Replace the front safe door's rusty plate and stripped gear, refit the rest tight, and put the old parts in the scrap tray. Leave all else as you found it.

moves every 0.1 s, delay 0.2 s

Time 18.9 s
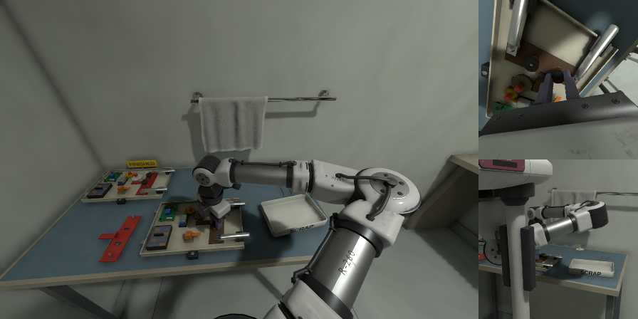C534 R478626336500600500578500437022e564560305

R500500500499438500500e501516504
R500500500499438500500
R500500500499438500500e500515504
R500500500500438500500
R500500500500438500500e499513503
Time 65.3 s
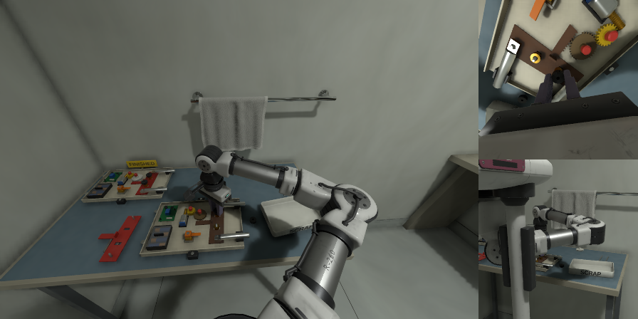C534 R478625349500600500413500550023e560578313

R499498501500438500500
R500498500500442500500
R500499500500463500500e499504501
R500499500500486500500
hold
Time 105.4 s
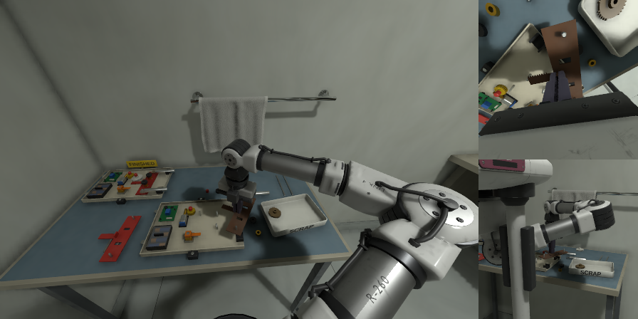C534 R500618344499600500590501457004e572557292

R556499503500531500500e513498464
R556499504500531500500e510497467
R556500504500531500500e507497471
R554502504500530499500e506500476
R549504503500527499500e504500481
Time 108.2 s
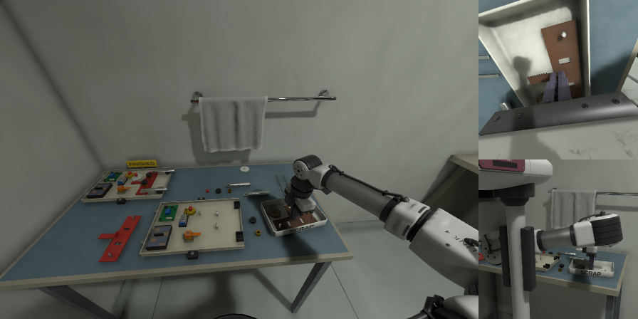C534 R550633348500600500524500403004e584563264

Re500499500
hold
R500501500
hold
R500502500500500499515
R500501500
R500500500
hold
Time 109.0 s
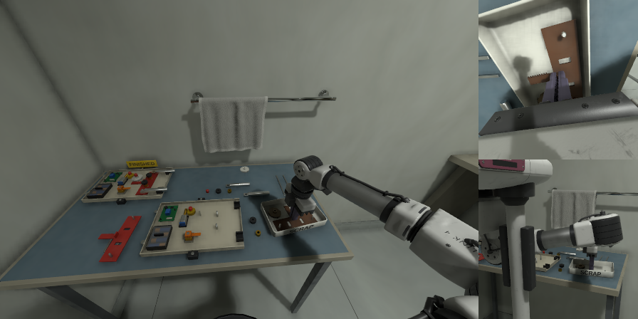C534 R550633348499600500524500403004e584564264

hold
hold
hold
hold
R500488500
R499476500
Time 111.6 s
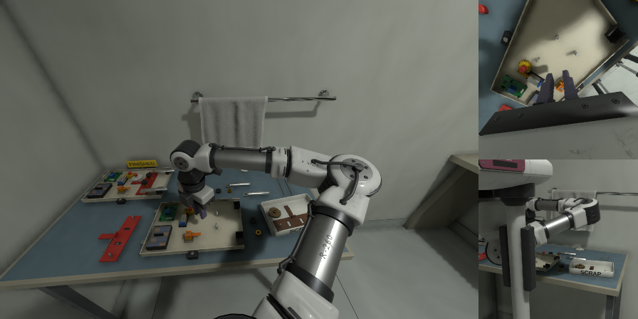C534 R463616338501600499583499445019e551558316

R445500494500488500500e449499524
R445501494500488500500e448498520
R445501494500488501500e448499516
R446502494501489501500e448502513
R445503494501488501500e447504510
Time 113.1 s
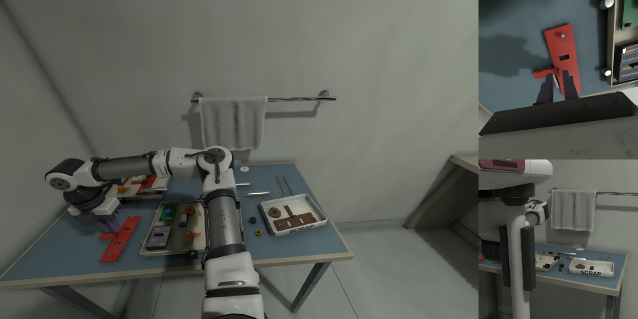C534 R394625330501600500600499500019e484564335

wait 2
R500507499500499500500
R501515497500498501500
R501518498
R500516499
R500510500
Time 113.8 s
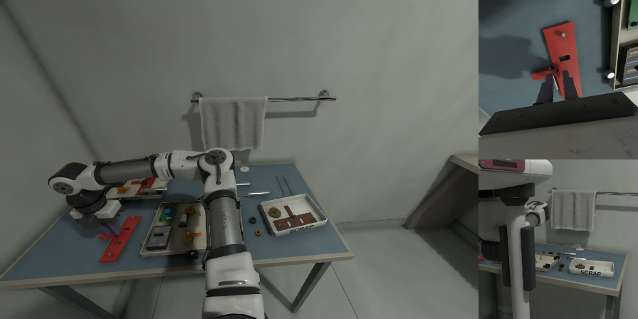C534 R394629329500600500600500502019e485566336

hold
hold
R500500500500500500482
hold
hold
hold
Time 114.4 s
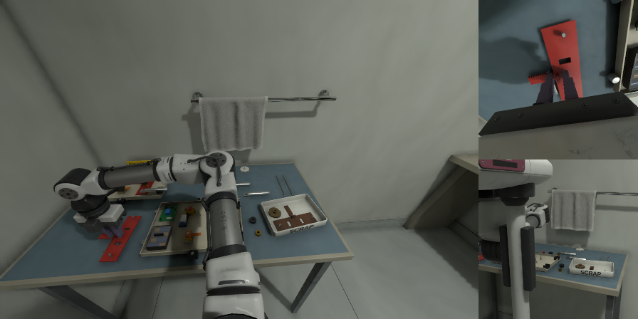C534 R394632329500600500600500502019e485568336

hold
hold
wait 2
R500489500
R500477500
R503466500e502480496
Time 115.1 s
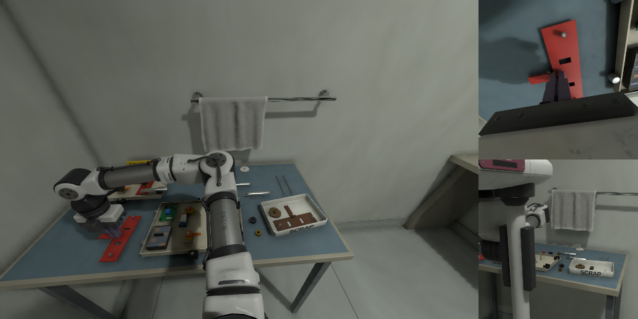C534 R394632329500600500600500502004e485568336

R509463501
R524470504
R539480506500499499500
R549489509e547493499
R551494508e551495497
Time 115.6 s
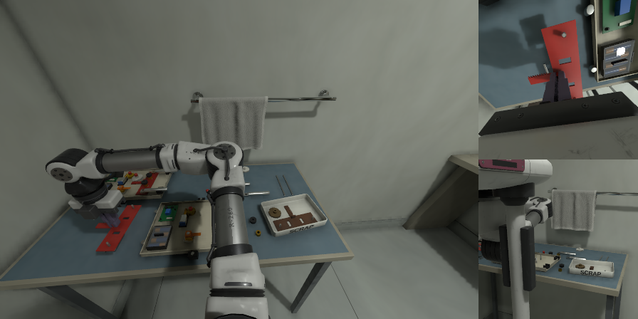C534 R399617330499600500600501502004e490561335

R552497508500499500500e552499495
R553499508e552502492
R553500509499499499500e551503489
R553500509499499499500e549503486
R552499509e549503483
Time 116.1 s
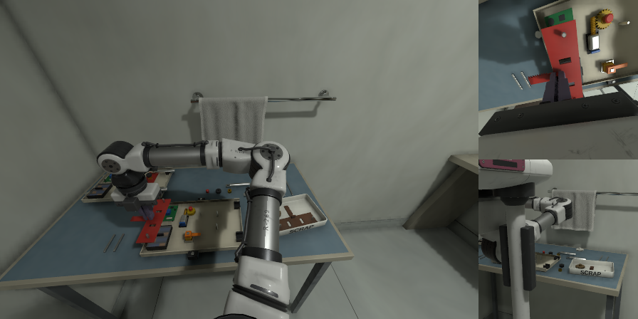C534 R425614334499600500600501504004e517560333

R552500508500499500500e548505480
R552501508e546508478
R552502508500499499500e544508476
R550506508500499499500e542509474
R546511507e536511475
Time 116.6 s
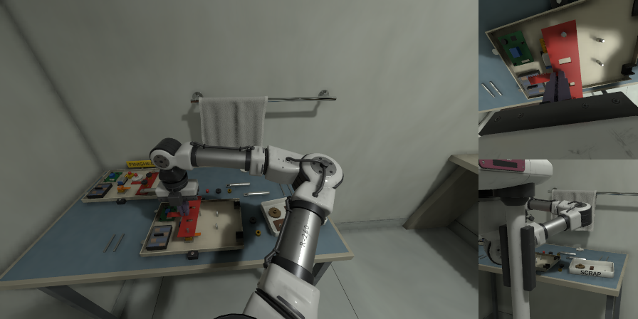C534 R453615339499600500600501506004e543563323

R533516505e526513482
R519517504e514510490
R507512501
R502504500
hold
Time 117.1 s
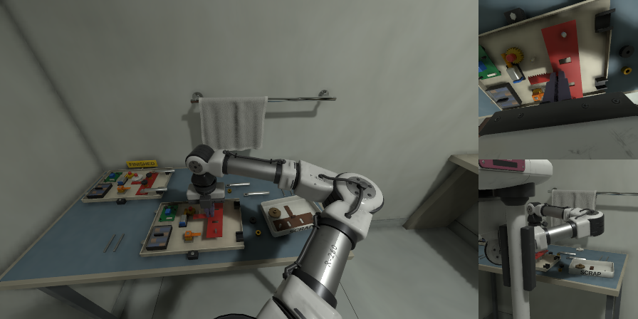C534 R473622342500600500600500506004e559568313

R500499500
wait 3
R500500500500499500500
R499502501
R499504501
R500507500
R500510499
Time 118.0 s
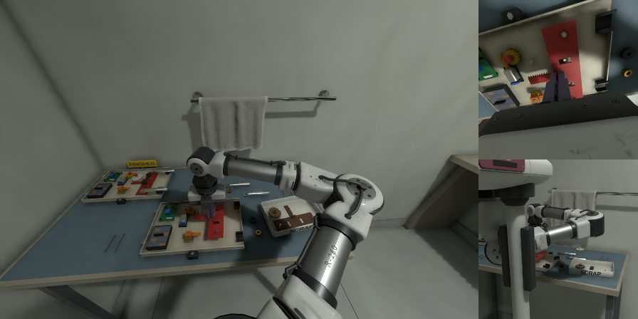C534 R473623342500600500600500507004e559569312

R500513500
R500514500
R500514500
R500509500
hold
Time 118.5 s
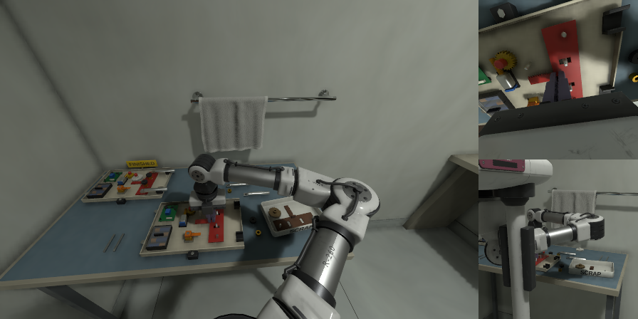C534 R473630342500600500600500507004e559573313

hold
R500502500500500500514
R500501500
hold
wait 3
R500499500
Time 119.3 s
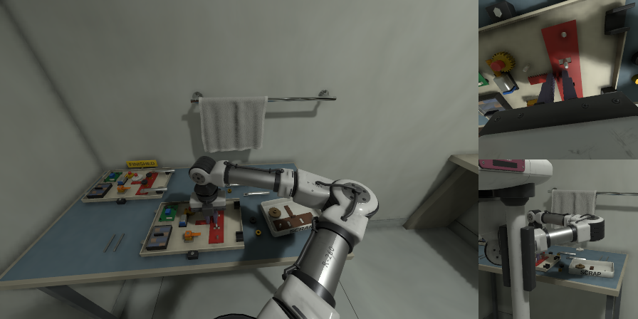C534 R473631342500600500600500507018e560574313

hold
hold
hold
R500488500
R501477501e499486498
R504470507e499483497
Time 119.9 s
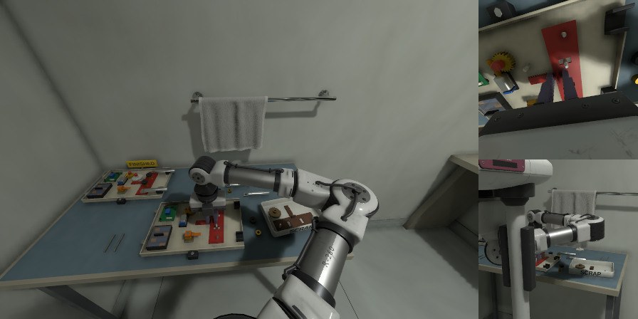C534 R473630342500600500600500507018e560574313

R507471517501500500511
R513477531502500500500
R518485543504499500500
R520493549504499500500e500499500
R521497551504499500500e498500502
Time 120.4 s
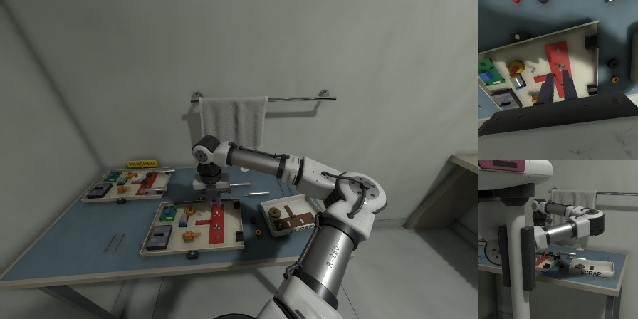C534 R478617352500600502600500507020e559568312

R521499551504499500500e497503504
R521500551504499501500e495504506
R521500551505500501500e493503507
R521500552505500500500e491505509
R521501551505499500500e488503511
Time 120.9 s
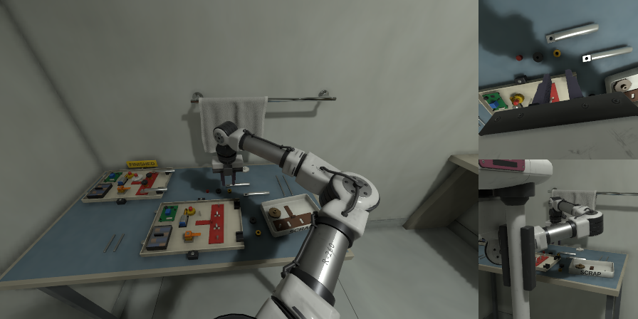C534 R489616378499600509600501509029e558569314

R520501551504499500500
R520502552505499500500
R520505551505499500500
R519511549505499500500e480507516
R516516545504500500500e479509515
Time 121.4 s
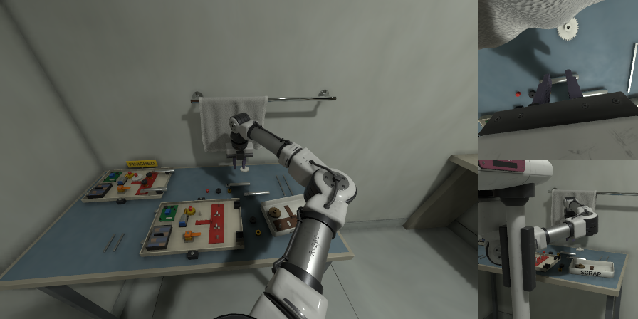C534 R500616405498599516599500510029e551571320

R511520533503500500500e484512511
R505521520e490510506
R502514509
R500505503
hold
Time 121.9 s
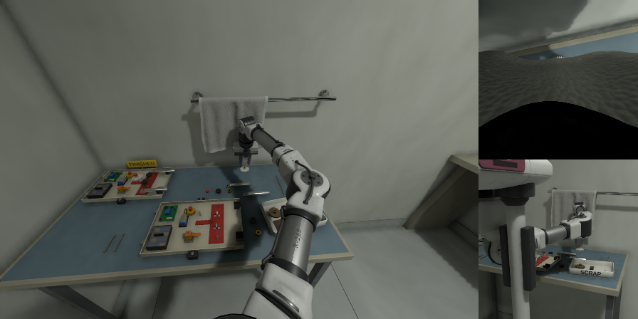C534 R506625422498598520599500511029e542576326

hold
hold
hold
hold
hold
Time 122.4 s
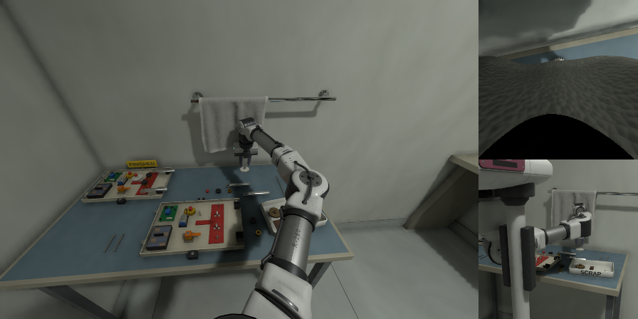C534 R506625422498598520599500511029e542576327

hold
hold
hold
hold
hold
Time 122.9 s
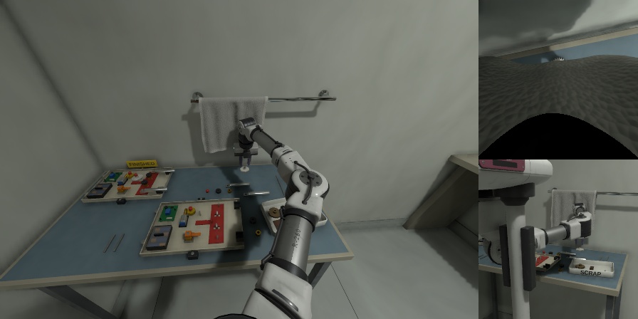C534 R506625422498598520599500511029e542576327

hold
hold
hold
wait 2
R500509502
R501517503
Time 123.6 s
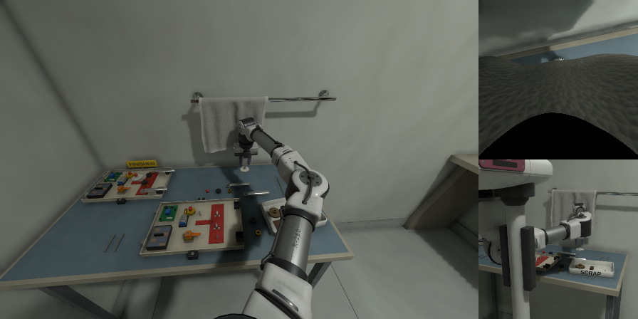C534 R506625422498598520599500511029e542576327

R501520504
R500516503
R499510502
hold
hold
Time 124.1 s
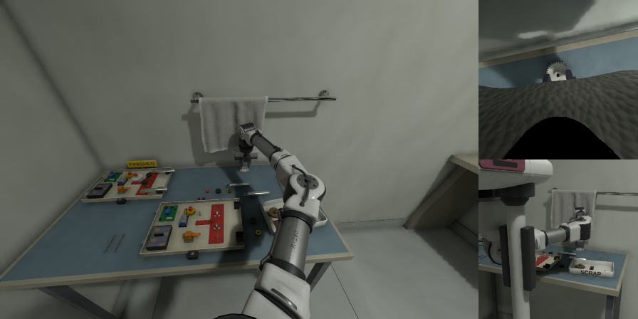C534 R506632424498598520599500511029e541580327

R501499500500500500471
hold
hold
hold
hold
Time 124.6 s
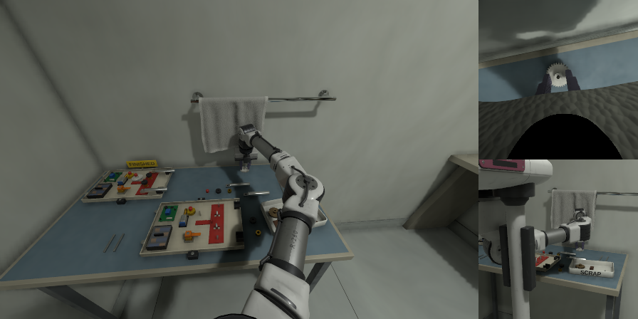C534 R506633424498598520599500511029e541581327

hold
hold
hold
R500488500
R499475499
R497464495e501482497
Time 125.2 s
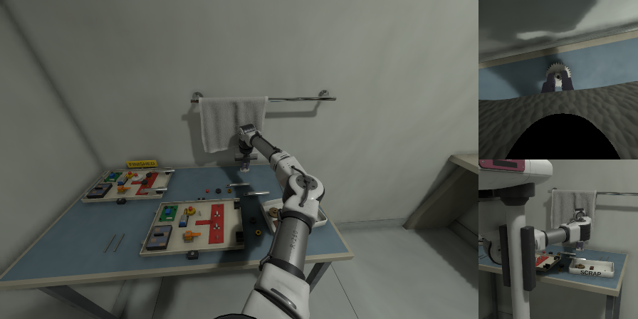C534 R506633424498598520599500511014e541581328

R493463488500499500500e506478493
R486469475500493500500
R479478463500486500500
R474488455500484500500
R472494452499485500500e522497484
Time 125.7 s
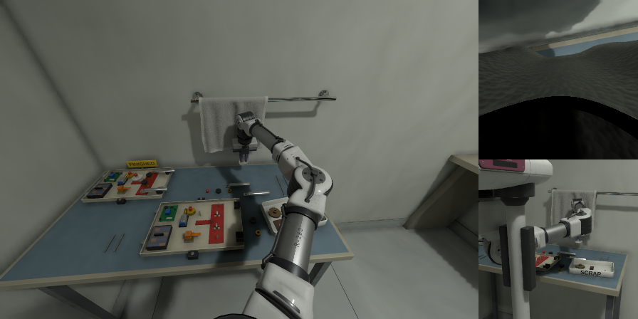C534 R503617418497598521599500515014e543572325

R471498451499485500500e519497485
R472500450499485500500e516501488
R472501450499485500500e514502489
R471501451499485500500e511501491
R471501451499485500500e508501493
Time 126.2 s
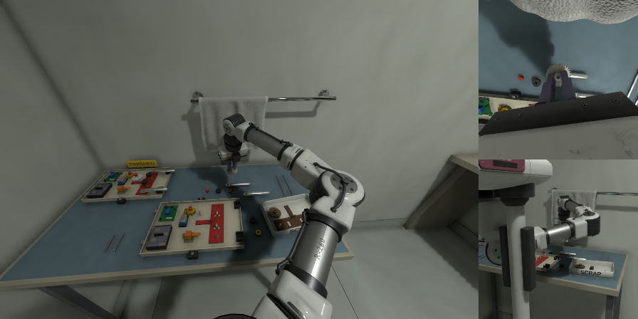C534 R489613394492598520591499541014e555571317

R471501450499485501500e506502495
R471502451499485501500e504503497
R471503451499485500500e500501500
R470508453499484500500e498505503
R471512457499483500500e497507505
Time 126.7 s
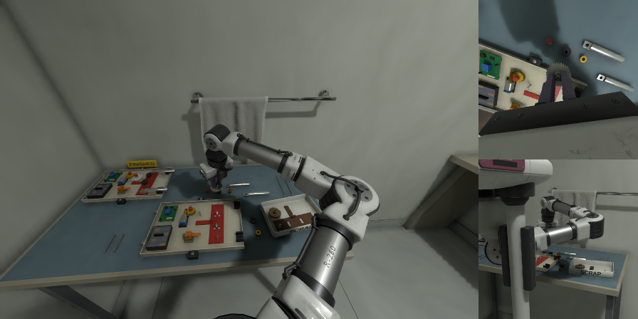C534 R474613368487598516577500564014e559571313

R478517470499489500500
R487519484500496500500
R494513494
R498505499
hold
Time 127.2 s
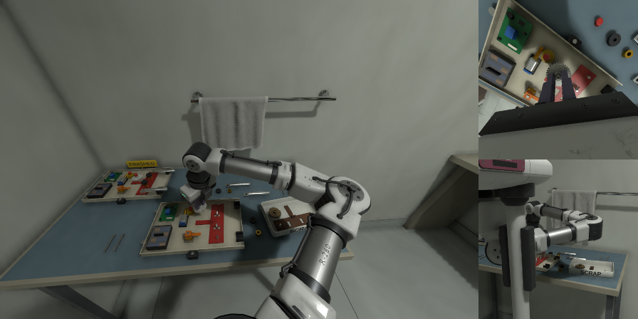C534 R462619351485598513562500579014e557574316

R500500500
hold
hold
hold
hold
